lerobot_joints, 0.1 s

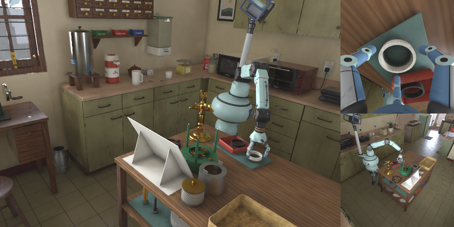R joints 70 64 65 6 50 107, 197 -604 60, -1 1 -100, -100 3 1, 103, tips 0 -59 146, 51 30 147, -52 30 147. Torso joints 313. Base. Camera 218 -2059 846, -35 86 -38, 92 39 5
{"j1.pos": 70.5, "j2.pos": 64.3, "j3.pos": 65.2, "j4.pos": 5.9, "j5.pos": 49.8, "j6.pos": 107.3, "grip.pos": 73, "thumb_x.pos": 0.0, "thumb_y.pos": -59.5, "thumb_z.pos": 146.4, "index_x.pos": 51.5, "index_y.pos": 30.1, "index_z.pos": 146.9, "middle_x.pos": -51.5, "middle_y.pos": 29.8, "middle_z.pos": 146.8, "t1.pos": 313.2, "forward.pos": 0.0, "left.pos": 0.0, "turn_left.pos": 0.0}

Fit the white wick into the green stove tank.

{"j1.pos": 70.4, "j2.pos": 65.7, "j3.pos": 64.8, "j4.pos": 6.0, "j5.pos": 48.9, "j6.pos": 107.3, "grip.pos": 73, "thumb_x.pos": 0.0, "thumb_y.pos": -59.5, "thumb_z.pos": 146.4, "index_x.pos": 51.4, "index_y.pos": 30.2, "index_z.pos": 147.0, "middle_x.pos": -52.5, "middle_y.pos": 29.4, "middle_z.pos": 146.7, "t1.pos": 313.2, "forward.pos": -0.2, "left.pos": 0.1, "turn_left.pos": 0.0}
